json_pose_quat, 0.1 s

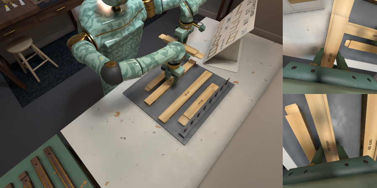R 536 10 22, 1 -1 -100, 100 1 1, 40. L 452 199 102, -1 0 -100, 1 -100 0, 40. Base. Camera 835 -448 688, -44 36 -82, 70 71 -7
{"right": {"position": [0.536, 0.010, 0.022], "rotation": [0.004, 0.704, 0.710, 0.000], "gripper": 0.040}, "left": {"position": [0.452, 0.199, 0.102], "rotation": [0.002, 1.000, 0.003, -0.006], "gripper": 0.040}, "base": [0.000, 0.000, 0.000]}

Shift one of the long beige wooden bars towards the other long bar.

{"right": {"position": [0.536, 0.011, 0.031], "gripper": 0.030}, "left": {"position": [0.452, 0.200, 0.102], "gripper": 0.029}}
